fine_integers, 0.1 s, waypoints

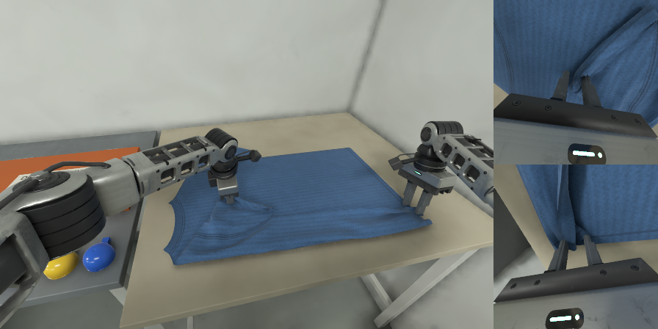R 422 -560 462, -20 0 -98, 98 -1 -20, 31. L 566 -60 464, 21 -8 -97, -98 1 -21, 25. Base. Head -12 38. Camera 124 -18 922, 77 -16 -61, -21 -98 0
42191,-55974,46214,-21288,-21027,2104,3053,56629,-6005,46364,-21280,21573,-3127,2468,0,0,0,-2098,6622

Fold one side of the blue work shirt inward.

42916,-55959,46186,-21631,-21357,1441,3052,57532,-5980,46406,-21251,21536,-3210,3502,-16,1,-3,-1961,6623
